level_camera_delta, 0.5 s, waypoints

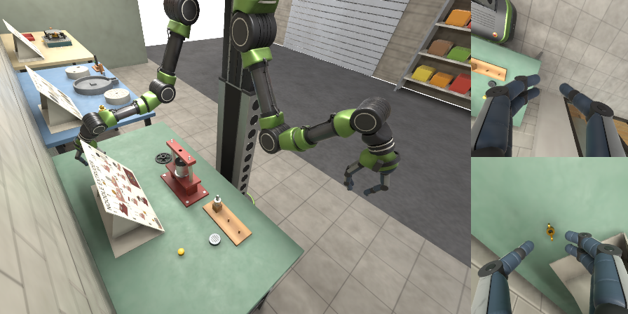R -637 790 800, 0 100 -1, 98 0 22, 48, tips 0 -33 145, 12 32 146, -12 32 146. L 421 475 444, 0 100 0, 84 0 -54, 30, tips 0 24 146, 12 -23 147, -12 -23 147. Base. Camera 856, 6 65 75, 100 -9 0

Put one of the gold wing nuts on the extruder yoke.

R500548501500500500485t500508500i500493500m500491500 L500500500500500500501t500500500i500500500m500500500 B500500500
